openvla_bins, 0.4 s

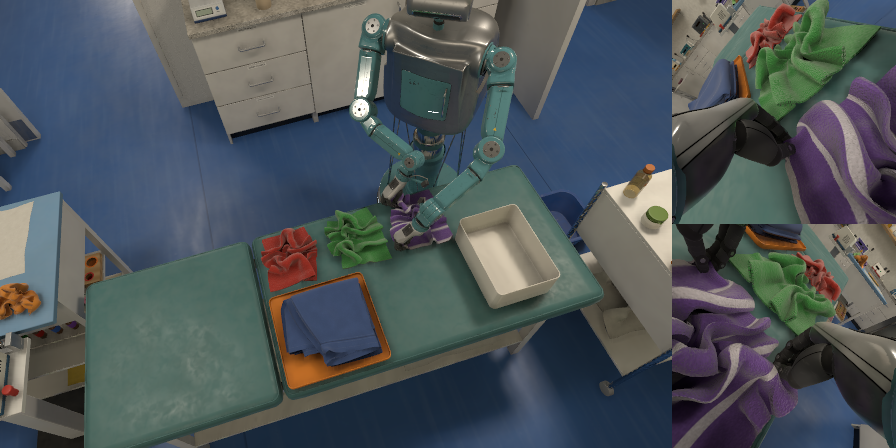R 235 -83 1870, 16 50 85, -89 44 -10, 0, tips 14 49 121, 23 47 122, 3 58 125. L 264 80 1763, 16 50 85, 92 -38 5, 0, tips 16 -43 123, 18 -58 126, 4 -53 123. Base. Camera 2253, -7 -54 -84

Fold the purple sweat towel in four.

122 115 109 129 128 128 0 128 128 128 128 128 128 128 128 128 125 117 108 127 128 128 0 128 128 128 128 129 128 128 128 128 128 128 128
